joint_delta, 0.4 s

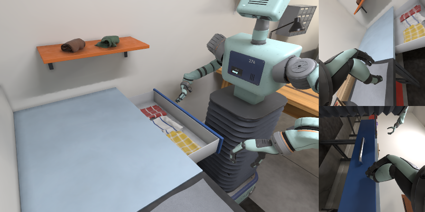R joints -47 24 15 122 128 -47 -128, 224 -345 751, 72 -8 -69, 39 86 32, 0, tips 13 40 102, 20 42 105, 4 41 104. L joints 56 90 -50 102 133 -51 -25, 512 317 953, 8 -11 -99, -61 78 -14, 43, tips 13 -11 104, 18 -68 105, 3 -67 105. Torso joints 209. Base. Camera 981 498 1414, -50 -68 -53, -82 57 3

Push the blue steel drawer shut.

R549426498420519467414500t500497500i498500500m499501501 Lt500499500i500500500m500501500 B500500500
